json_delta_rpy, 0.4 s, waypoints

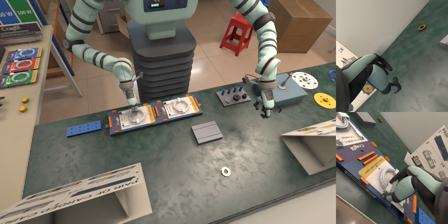R 299 -216 40, -1 0 -100, 100 0 -1, 20, tips 13 16 104, 13 62 105, 5 37 58. L 516 304 107, 0 0 -100, -100 0 0, 12, tips 14 -22 91, 14 -57 92, 5 -37 62. Base. Camera 832 -221 723, -56 18 -81, 28 96 2

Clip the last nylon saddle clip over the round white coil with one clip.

{"right": {"position": {"x": 0.4, "y": -5.8, "z": 34.7}, "rotation": {"roll": -0.2, "pitch": -0.4, "yaw": 0.0}, "grip": 0.57, "thumb": {"thumb_x": -0.1, "thumb_y": -17.7, "thumb_z": 0.1}, "index": {"index_x": 0.0, "index_y": 18.6, "index_z": 0.1}, "middle": {"middle_x": 0.0, "middle_y": -0.1, "middle_z": 3.5}}, "left": {"position": {"x": 0.1, "y": 0.1, "z": -0.4}, "thumb": {"thumb_x": 0.2, "thumb_y": 0.0, "thumb_z": -0.2}, "index": {"index_x": -0.2, "index_y": -0.2, "index_z": 0.1}, "middle": {"middle_x": 0.0, "middle_y": 0.0, "middle_z": 0.1}}, "base": {"forward": 0.1, "left": 0.2, "turn_left": 0.0}}
